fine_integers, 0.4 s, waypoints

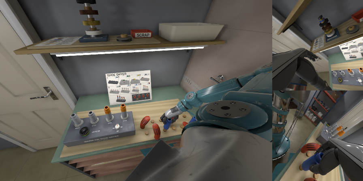R 193 -437 123, 0 0 -100, 62 78 0, 31, tips 15 21 124, 21 68 125, 4 67 126. L 402 -79 731, 0 0 -100, -100 0 0, 96, tips 15 12 123, 21 -106 124, 4 -106 125. Base. Camera 90 -57 677, 57 -51 -64, -67 -74 0
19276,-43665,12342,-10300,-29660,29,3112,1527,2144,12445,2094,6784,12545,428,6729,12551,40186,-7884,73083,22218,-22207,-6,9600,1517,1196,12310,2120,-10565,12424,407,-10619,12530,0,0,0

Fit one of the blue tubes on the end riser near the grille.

21840,-40870,22324,-7719,-30425,-3,1661,1628,3543,12146,2094,5936,12346,428,6278,12351,40206,-7865,73156,22215,-22208,-2,9600,1516,1196,12310,2120,-10565,12424,407,-10619,12530,19,42,0
